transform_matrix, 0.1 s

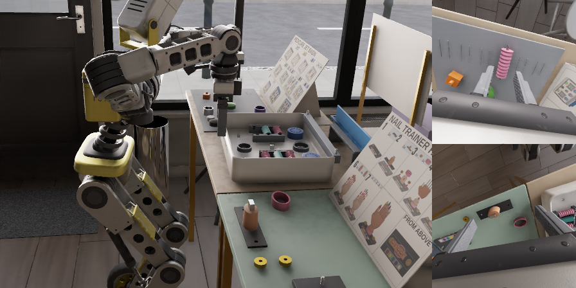R 295 -359 265, 0 0 -100, 0 100 0, 110. L 354 634 73, 0 -1 -100, 99 14 0, 38. Base. Camera 260 -1531 740, 2 91 -42, 100 0 4
right matrix: -1.000 0.000 0.000 0.295 0.000 1.000 -0.001 -0.359 0.000 -0.001 -1.000 0.265; gripper: 0.110
left matrix: -0.144 0.990 0.001 0.354 0.990 0.144 -0.007 0.634 -0.007 0.001 -1.000 0.073; gripper: 0.038
base: 0.000 0.000 0.000

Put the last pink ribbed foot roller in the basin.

right matrix: -1.000 0.000 0.000 0.295 0.000 1.000 -0.001 -0.360 0.000 -0.001 -1.000 0.265
left matrix: -0.144 0.990 0.002 0.353 0.990 0.144 -0.002 0.634 -0.002 0.002 -1.000 0.073
